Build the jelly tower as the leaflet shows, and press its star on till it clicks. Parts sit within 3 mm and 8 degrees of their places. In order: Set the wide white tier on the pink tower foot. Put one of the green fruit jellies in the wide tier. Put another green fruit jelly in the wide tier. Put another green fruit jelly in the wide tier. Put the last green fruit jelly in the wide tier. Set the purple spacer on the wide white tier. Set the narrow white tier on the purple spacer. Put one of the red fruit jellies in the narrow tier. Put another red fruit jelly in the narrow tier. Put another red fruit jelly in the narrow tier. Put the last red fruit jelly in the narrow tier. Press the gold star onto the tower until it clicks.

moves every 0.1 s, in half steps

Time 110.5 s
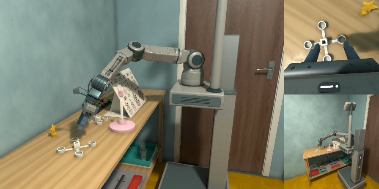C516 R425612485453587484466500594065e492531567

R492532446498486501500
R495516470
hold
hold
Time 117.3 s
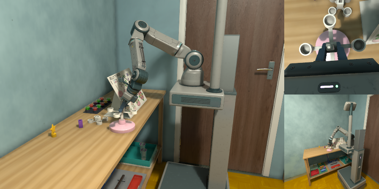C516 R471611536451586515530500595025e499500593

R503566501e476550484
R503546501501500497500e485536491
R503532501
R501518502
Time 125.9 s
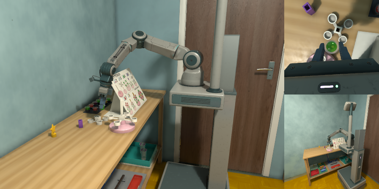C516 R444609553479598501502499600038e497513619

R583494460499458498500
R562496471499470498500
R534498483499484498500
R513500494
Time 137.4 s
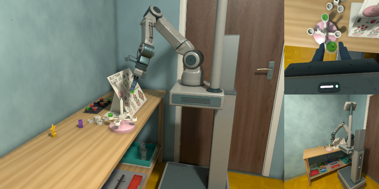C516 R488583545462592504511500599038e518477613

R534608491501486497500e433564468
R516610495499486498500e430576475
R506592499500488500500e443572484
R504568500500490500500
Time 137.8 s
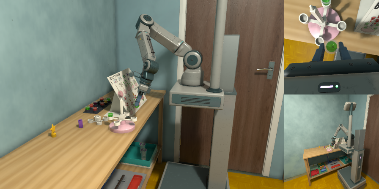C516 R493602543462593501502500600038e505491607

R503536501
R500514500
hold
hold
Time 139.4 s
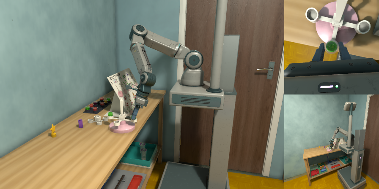C516 R488617531462593500499500600038e496505596

hold
hold
hold
hold
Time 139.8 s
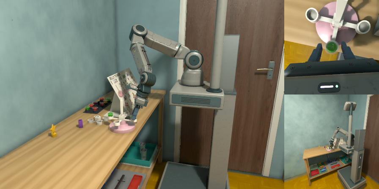C516 R488617531462593500499500600052e496505596

hold
hold
R500470500
R498438501500502500500
R497406502500514500500e538430516
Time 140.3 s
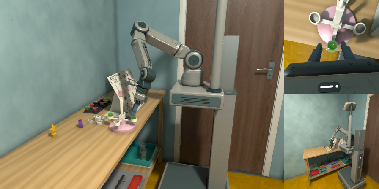C516 R488611531462593500499500600052e499500597

R487396506500526500500e542430519
R452416513501532502500e533450522
R417448526501532502500e516480523
R393484533501532502500e495510519
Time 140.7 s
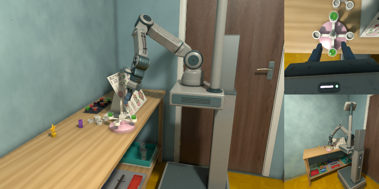C516 R477594534463592509522500598052e505490601

R386504536501532502500e484526512
R385514534501532502500e477538505
R383514535499532503500e477540500
R383512535499532503500e476542496
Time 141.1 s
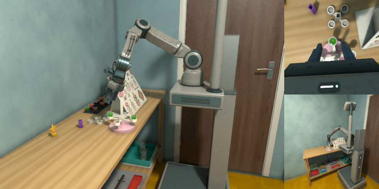C516 R454596542465592517543500590052e501497603

R384512537502530503500e475546490
R387514537502530503500e473550486
R387514542502532503500e474552485
R394514554501532502500e478550488
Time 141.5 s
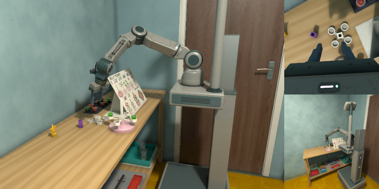C516 R431599550469592525562500578052e496507600

R402514566501532502500e481550493
R417514582502532503500e485546507
R433516596502530503500
R455516610502530503500
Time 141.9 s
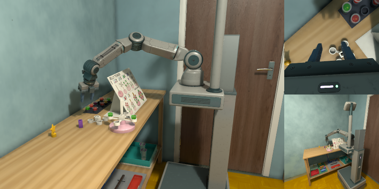C516 R415602567475591532578500563052e492517601

R477514618501532502500
R499512620501532502500
R516512620501532502500e514496564
R527510620501532502500
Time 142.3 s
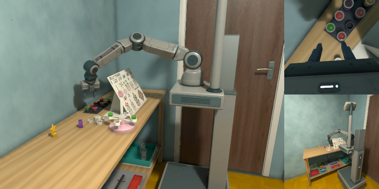C516 R416605591482591537590500543052e494517611

R533510618500532500500
R535508617502532499500
R537510616502532499500e524494561
R535510617503532501500e525500562
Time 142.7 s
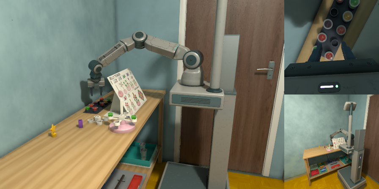C516 R423607615491591541598500522052e498515623

R538510618500532500500
R537510616502532499500
R536508614502532499500
R534510615503530501500e525506548
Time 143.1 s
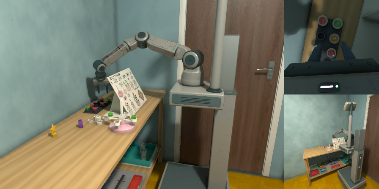C516 R429609636499590543600500503052e503515634

R534510611501530502500e526510550
R530508594500526500500
R522504569502520499500
R512504538502510499500
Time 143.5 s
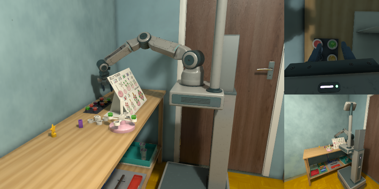C516 R435610655507590543599500485052e508516642

hold
hold
R499498498
hold
hold
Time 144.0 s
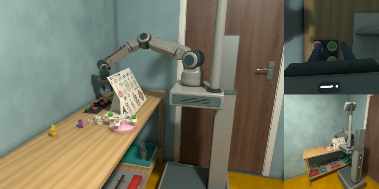C516 R436611657507590543599500483052e508517643

R499526498500500500497
R498550497
R498564497
R500558500e486542500
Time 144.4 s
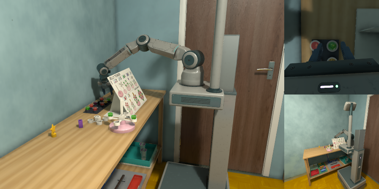C516 R435619657508590543599500483049e506522642

R502554499e488540500
R500548500e494534501
R499530498
hold
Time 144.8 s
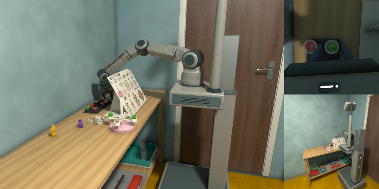C516 R435628657508590543599500483049e504528642

hold
hold
R501500502500500500497
R501500502500500500496
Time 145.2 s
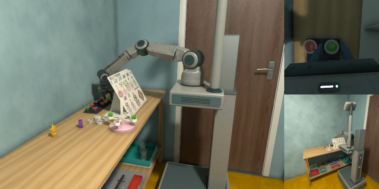C516 R435628656507590543599500483046e504528642

hold
R500498500500500500497
hold
R500500500500500500497
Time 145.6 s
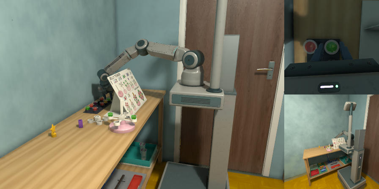C516 R435628657507590543599500483042e504528642

hold
R500500500500500500497
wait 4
R500472500
R500446500
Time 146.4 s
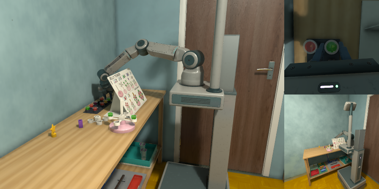C516 R435627657508590543599500483038e504527642

R498436501500494500500
R498448497500488500500
R492458484500482500500
R487464463500478500500e507472496
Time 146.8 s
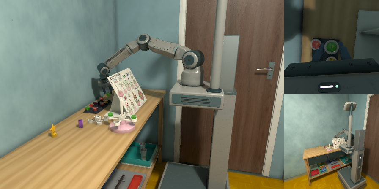C516 R435615656504590544600500490038e507518642

R479472433500470500500e497478483
R470480410500462500500e489480471
R467484393500458500500e484482463
R465482390500458500500e482486459
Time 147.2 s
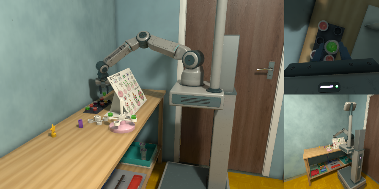C516 R430611642495590544599500511038e505514637

R465484390500460500500e482490459
R464484393500460500500e482494459
R466484392498458501500e482494459
R467484391498458501500e482498459
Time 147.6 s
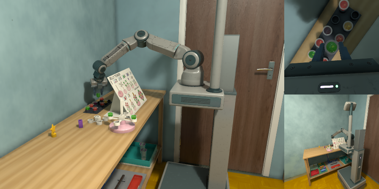C516 R422607617481590540591500543038e502513629

R467484391500458500500e483500457
R466484392500458500500e481502455
R466484392500458500500e481504455
R469482390498460501500e483506457
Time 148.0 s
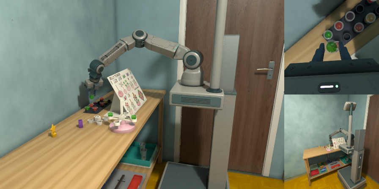C516 R415604595471590533574500567038e498513620

R475482388498460501500e484506456
R484482387500458500500e488504458
R499478388500458500500
R511478389500460500500
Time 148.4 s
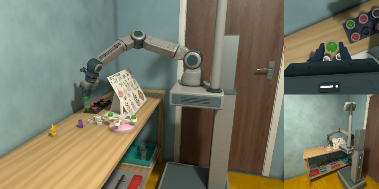C516 R412600572463590523552500586038e495513611

R530474392498472501500
R548474395498486501500e501476460
R566474405e506470464
R579474415e509466466
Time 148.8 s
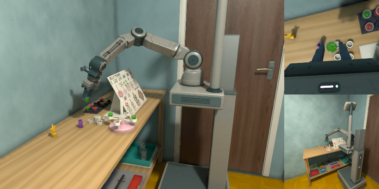C516 R420595551460590517540500592038e496508603

R591474427e514460470
R598474437e517458475
R603476446501500497500e520456476
R607478448e520458476
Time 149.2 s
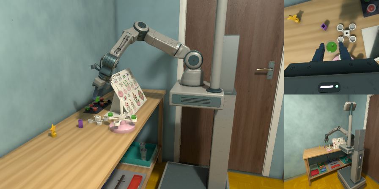C516 R437590538459590517540501592038e499500598

R607480448e521460473
R608486450e518468468
R606506451e511482460
R598530453e500500455
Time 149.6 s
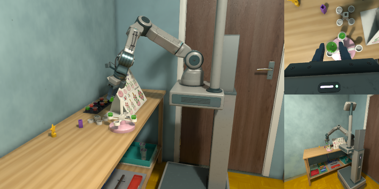C516 R461588527459590517540500592038e503493591

R577564461e487524452
R557588474e478544453
R532588487e475550464
R516570495e481542477
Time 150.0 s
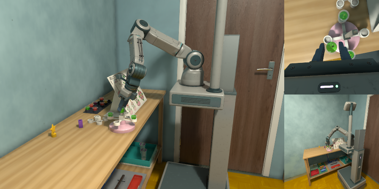C516 R473603520460590517540500592038e499500582

R504538500e488526489
hold
hold
hold
hold
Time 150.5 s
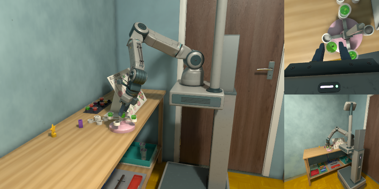C516 R474608520460590517540500592038e498503581

R482508497
R465516496
R457526496
R466532495
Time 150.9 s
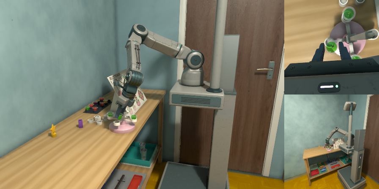C516 R468611520460590517540500592038e496506580

R482534497
R493532500
R498520501
R500508500
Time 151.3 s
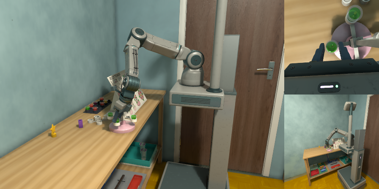C516 R466616519460590517540500592038e495511578

hold
hold
R500500500500500500514
hold
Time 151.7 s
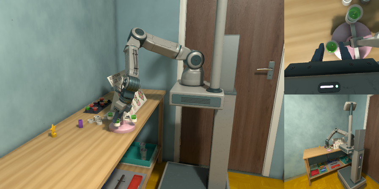C516 R466617519460590517540500592052e495511578

hold
hold
hold
hold
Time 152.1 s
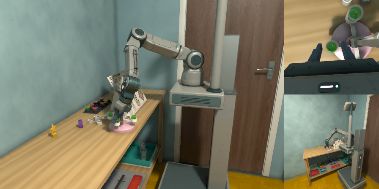C516 R466617519460590517540500592052e495511578

hold
hold
R500472500e504488510
R498442501e511468517
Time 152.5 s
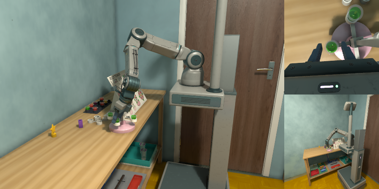C516 R466617519460590517540500592052e495510579

R497412502499506498500e520448521
R493402507499510498500e524444523
R469416522499514498500
R441444541499514498500
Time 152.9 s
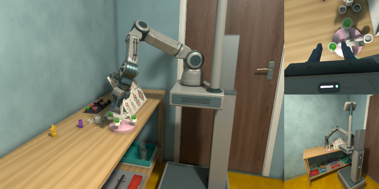C516 R465599520461590518544501590052e499500584

R418482558499514498500
R410506563499514498500e488522538
R409518566499514498500e482534535
R410520568500512500500e482536532
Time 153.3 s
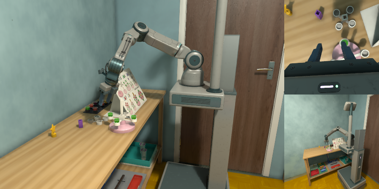C516 R446597533465591522554500584052e497503592

R412520571500512500500e486534530
R417520575500512500500e487534529
R421518582500514500500e490532532
R429520587499514498500e491532534
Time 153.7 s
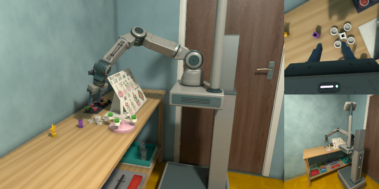C516 R429601549468591525561500579052e495510598

R435520589499514498500e493532538
R440518594498512501500
R449518600498512501500
R457518605500512500500
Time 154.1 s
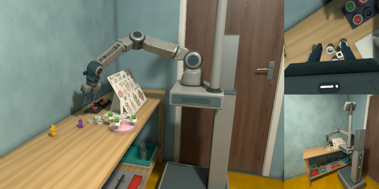C516 R417604568471592527568500573052e494515606

R462520606499514498500
R464518605499514498500e502530546
R465516607500514500500
R470518603500512500500
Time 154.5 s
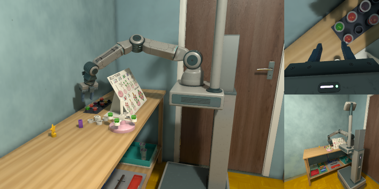C516 R410608589476593529575499566052e494521614

R475514584498510501500
R481512564500508500500
R490504532500504500500
R496502512
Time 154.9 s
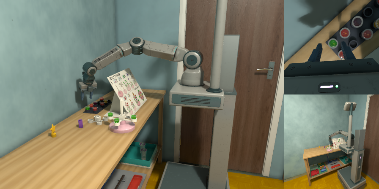C516 R406611603477593530579500562052e494525618

hold
hold
R501524502500500500497
R503550505
